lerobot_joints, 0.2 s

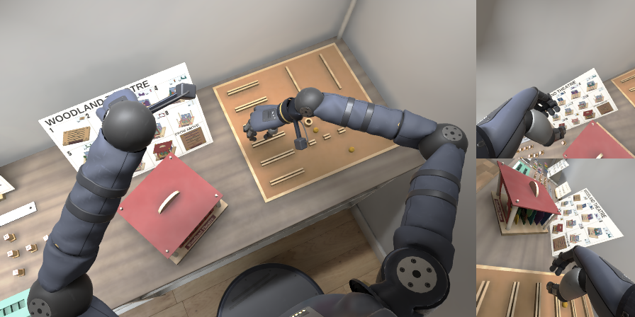R joints 70 63 -80 99 94 -48 -25, 548 -254 143, 3 1 -100, 59 81 3, 19, tips 15 30 125, 24 64 125, 6 64 125, -10 40 66, -21 39 60. L joints 98 13 -62 79 58 -103 55, 610 25 446, 0 0 -100, -100 0 0, 30, tips 15 -24 124, 21 -69 126, 4 -69 125, -12 -70 122, -27 -72 109. Torso joints 785. Base. Camera 249 27 1083, 28 -19 -94, -56 -83 0
{"right_j1.pos": 70.1, "right_j2.pos": 63.0, "right_j3.pos": -79.6, "right_j4.pos": 98.6, "right_j5.pos": 94.2, "right_j6.pos": -47.6, "right_j7.pos": -25.0, "right_grip.pos": 20, "right_thumb_x.pos": 14.7, "right_thumb_y.pos": 29.8, "right_thumb_z.pos": 124.6, "right_index_x.pos": 23.5, "right_index_y.pos": 64.5, "right_index_z.pos": 125.0, "right_middle_x.pos": 6.3, "right_middle_y.pos": 63.9, "right_middle_z.pos": 125.0, "right_ring_x.pos": -9.8, "right_ring_y.pos": 40.5, "right_ring_z.pos": 66.0, "right_little_x.pos": -21.4, "right_little_y.pos": 38.6, "right_little_z.pos": 59.9, "left_j1.pos": 98.5, "left_j2.pos": 12.8, "left_j3.pos": -62.1, "left_j4.pos": 78.8, "left_j5.pos": 57.9, "left_j6.pos": -102.8, "left_j7.pos": 55.4, "left_grip.pos": 31, "left_thumb_x.pos": 15.1, "left_thumb_y.pos": -24.4, "left_thumb_z.pos": 124.4, "left_index_x.pos": 21.0, "left_index_y.pos": -68.8, "left_index_z.pos": 125.6, "left_middle_x.pos": 4.1, "left_middle_y.pos": -69.2, "left_middle_z.pos": 125.4, "left_ring_x.pos": -12.4, "left_ring_y.pos": -70.2, "left_ring_z.pos": 121.7, "left_little_x.pos": -27.4, "left_little_y.pos": -72.3, "left_little_z.pos": 109.3, "t1.pos": 784.7, "forward.pos": 0.0, "left.pos": 0.0, "turn_left.pos": 0.0}

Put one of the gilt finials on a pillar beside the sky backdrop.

{"right_j1.pos": 66.7, "right_j2.pos": 66.7, "right_j3.pos": -77.0, "right_j4.pos": 93.6, "right_j5.pos": 104.5, "right_j6.pos": -50.9, "right_j7.pos": -43.2, "right_grip.pos": 20, "right_thumb_x.pos": 14.9, "right_thumb_y.pos": 29.6, "right_thumb_z.pos": 123.8, "right_index_x.pos": 23.5, "right_index_y.pos": 64.6, "right_index_z.pos": 124.9, "right_middle_x.pos": 6.2, "right_middle_y.pos": 64.0, "right_middle_z.pos": 124.9, "right_ring_x.pos": -9.8, "right_ring_y.pos": 40.5, "right_ring_z.pos": 66.1, "right_little_x.pos": -21.1, "right_little_y.pos": 38.6, "right_little_z.pos": 59.9, "left_j1.pos": 98.5, "left_j2.pos": 12.8, "left_j3.pos": -62.1, "left_j4.pos": 78.9, "left_j5.pos": 57.9, "left_j6.pos": -102.8, "left_j7.pos": 55.4, "left_grip.pos": 30, "left_thumb_x.pos": 15.2, "left_thumb_y.pos": -24.4, "left_thumb_z.pos": 124.5, "left_index_x.pos": 20.9, "left_index_y.pos": -69.0, "left_index_z.pos": 125.6, "left_middle_x.pos": 4.1, "left_middle_y.pos": -69.1, "left_middle_z.pos": 125.4, "left_ring_x.pos": -12.5, "left_ring_y.pos": -70.1, "left_ring_z.pos": 121.7, "left_little_x.pos": -27.3, "left_little_y.pos": -72.1, "left_little_z.pos": 109.3, "t1.pos": 784.8, "forward.pos": 0.0, "left.pos": 0.0, "turn_left.pos": 0.0}
